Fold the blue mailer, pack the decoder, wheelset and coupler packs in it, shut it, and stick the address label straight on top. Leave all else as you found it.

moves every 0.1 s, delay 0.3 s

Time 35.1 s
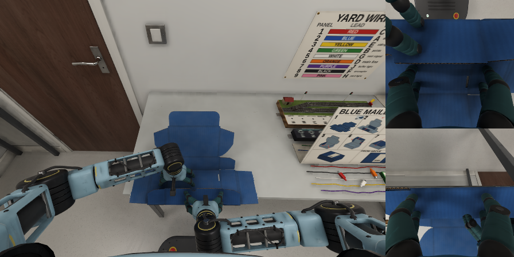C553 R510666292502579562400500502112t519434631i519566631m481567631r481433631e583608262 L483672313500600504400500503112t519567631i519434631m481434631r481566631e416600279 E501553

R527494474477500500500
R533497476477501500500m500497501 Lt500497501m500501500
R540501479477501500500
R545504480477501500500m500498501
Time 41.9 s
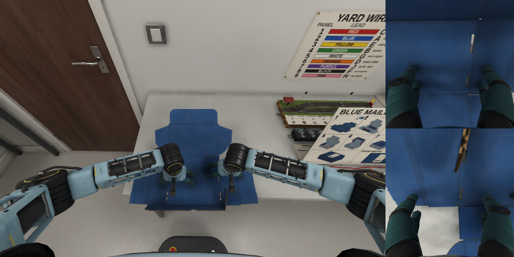C553 R533668319500598519400500502112t519434631i519567631m481569630r481434631e597593272 L483672312500600504400500503112t519566631i519434631m481434631r481566631e416600279 E501553

Rm500497501
Rm500497501
hold
Lt500495503
R512498500498500500500m500498501
R533495499495500500500 Li500505501
R551495493493500500500
R559499483493500500500
R556502469499500500500 Lm500501501
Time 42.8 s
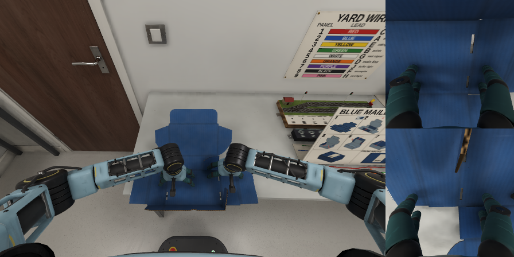C553 R534668319501598518400500502112t519434631i519567631m481566631r481434631e597592272 L483672312500600503400500503112t519566631i519434631m481434631r481566631e416600279 E501553

R548499455509500500500m500501500 Lt499494502i500504502
R540495446517500499500 Lt499494501
R535494443521500499500 Lr500500501
R529497447522501500500 Lt500494501i500504502
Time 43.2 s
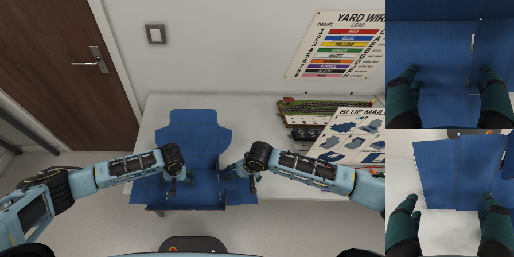C553 R552667313500599512400500502112t519434631i519567631m481565632r481434631e609585264 L483672312500600503400500503112t519567632i519434631m481434631r481566631e415600279 E501553

R524502454523501500500 Lm500501500
R517506461523501500500 Lt500494502r500499500
R512510467523502500500
R508514472523502500500
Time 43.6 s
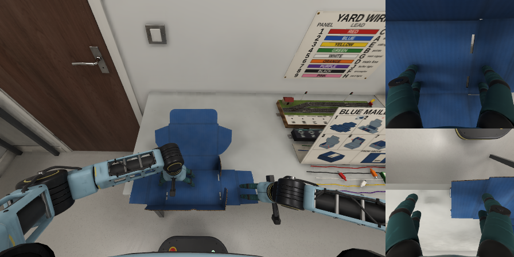C553 R565666296502594534400501502112t519434631i519566631m481566632r481434631e621574246 L483672312500600504400500503112t518566631i519434631m481434631r481566632e415600279 E501553

R505517476523503499500
R503520480523502499500 Lr500499500
R502523486524502499500
R501528490525502499500e478544494 Lt500494503
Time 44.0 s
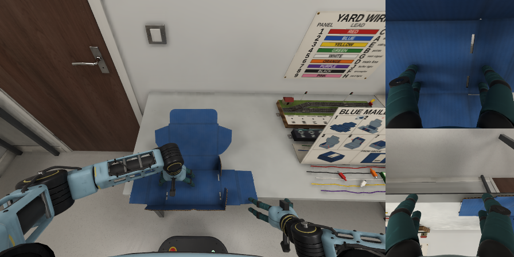C553 R571669285503582557400501504112t519434631i519567631m481566632r481434631e623572238 L483672312501600504400500503112t519566631i519434631m481434631r481566631e415600279 E501553

R499535492525502499500
R498534506521501499500
R498525529513501499500
R498502536505501500500
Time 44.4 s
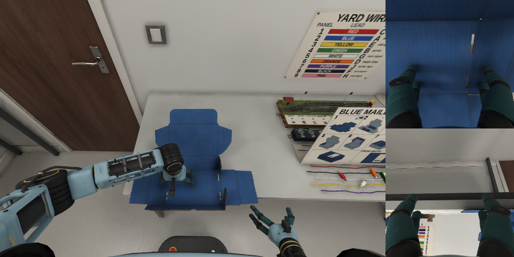C553 R573676280506563578400500507112t519434631i519567631m481566632r481434631e618583235 L483672312501600504400500503112t519566631i519434631m481434631r481566631e415600279 E501553

R498473522498500502500
R496455505493498505500i500499500
R494449502490497507500 Lt499494502
R490456505488496510500t500501500i500499500m500499499r500501500
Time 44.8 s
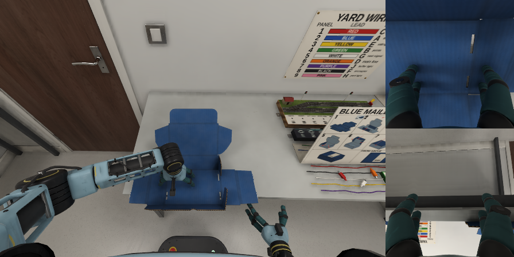C553 R572684287507546588400500508112t519434631i519567631m481566632r481434631e610595236 L483671312500600504400500503112t519566631i519434631m481434631r481566631e415600279 E501553

R485467508485495512500
R483475510484494513500t500503501i500496501m500497501r500504501 Li500504501
R482478510483493513500t500501500i500499500m500500499r500501500
R482480511482493512500t500503501i500496501m500497501r500504501
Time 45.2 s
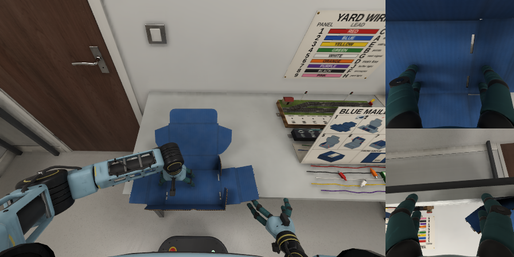C553 R570669288502556583400493506112t519434631i519565631m481565632r481434631e619581236 L483671312500600503400500503112t518566631i519434631m481434631r481566631e415600279 E501553

R481482513481493512500t500506502i500491503m500491502r500509503
R480484515481493511500t500511503i500484504m500484504r500516504
R479486517481493511500t500516503i500476504m500476503r500524504
R479487517481493510500t500515502i500477502m500478502r500523502
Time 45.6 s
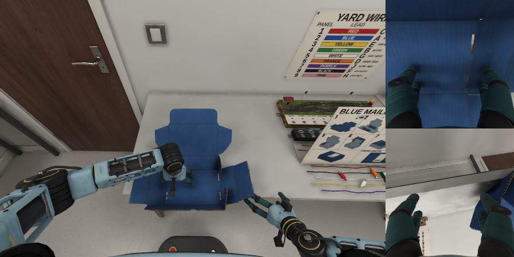C553 R565662291487570570402480502110t519437631i519563632m481562632r481437632e623569237 L483671312500600503400500503112t518566631i519434631m481434631r481566631e415600279 E501553

R478487518481493510500t500515500i500476499m500477499r500524499 Li500504502
R476487518481493510500t500508499i500488498m500489498r500512498
R473487518481492509500t500504498i500495497m500496497r500506497 Lt500493502
R469486517480491508500t500499498i500502498m500503498r500498498
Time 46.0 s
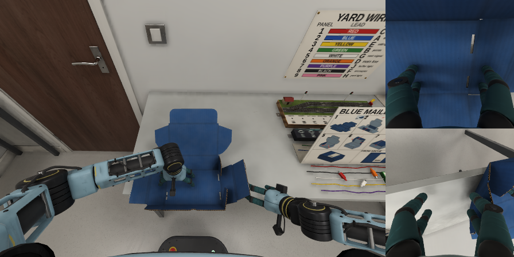C553 R558658296473582551405468501072t519453635i519541636m481540636r481458636e625564240 L483671312500600503400500503112t518566631i519434631m481434631r481566631e415600279 E501553

R462484515480491507500t500493499i500512499m500513499r500488499
R460486512482491506500t500494498i500515498m500514498r500486498e486516536
R462491509486492505500t500489498i500521498m500520498r500480498
R466498505490495504500t500495498i500516497m500511498r500488498
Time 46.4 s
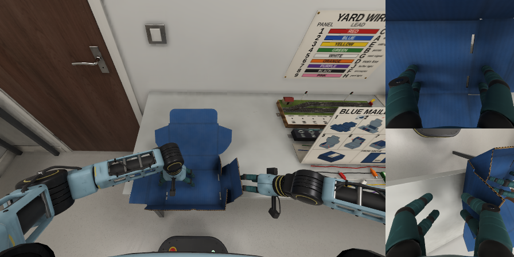C553 R550654302461587530409458501052t519461633i519529633m481530633r481470633e623566246 L483671312500600503400500503112t519566631i519434631m481434631r481566631e415600279 E501553

R470505503495497504500t500496500i500514498m500507499
R477507501498499503500t500499500i500511497 Lt500494503
Ri500509498
R494502499
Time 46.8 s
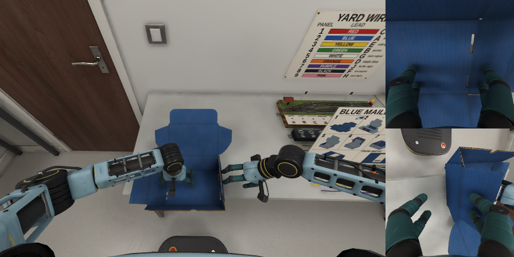C553 R537651305453588510412453501078t519451631i519545632m481548632r481452632e619572257 L483672312500600503400500503112t519566631i519434631m481434631r481566631e415600279 E501553

R498501499
hold
Ri500502500
Lr500500501
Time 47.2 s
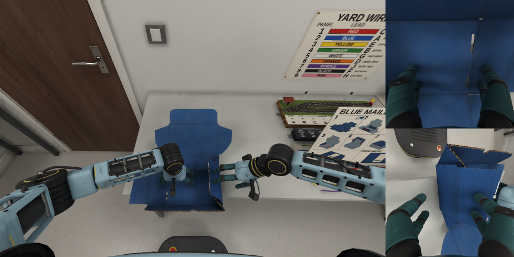C553 R532652306451587507413450501087t519450631i519553630m481549631r481450631e616576261 L483672312500600503400500503112t519566631i519434631m481434631r481566631e415600279 E501553

R500498499500500499500t500501500i500497501m500498500r500502500
R505490498499500492500t500505501i500489502m500493501r500507501 Lt499493502
R509482497499500485500t500508501i500483502m500487501r500513501
R510475497498500480500t500513500i500477500m500480499r500520499 Lr500499500
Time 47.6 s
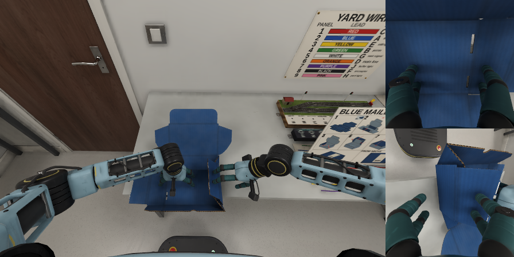C553 R531653306450587507413450501088t519450631i519554630m481549631r481450631e616576260 L483672312500600503400500503112t519566631i519434631m481434631r481566631e415600279 E501553

R506473498498499478500t500509499i500486499m500487499r500513499 Lt500494502
R498473499497499477500t500496499i500509499m500508499r500492499
R492473500496499476500t500494500m500512500r500489500
R492470500496500475500t500495500i500516500r500490500
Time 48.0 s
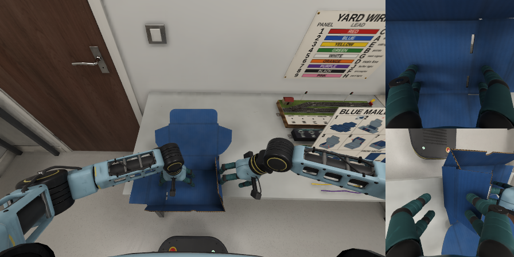C553 R535647305465593506406465502058t519460632i519534631m481535632r481465632e616574262 L483672312500600503400500503112t518566631i519434631m481434631r481566632e415600279 E501553

R490469499497500477500t500497500i500514499m500507500r500493500 Lr500499500
R473481500498500485500t500496500i500512499m500505500r500495500
R452496501499500494500t500493500i500507500m500507500r500493500e453510538 L497502498500500500500
R436503501t500495500i500501501 L488490495498499500500
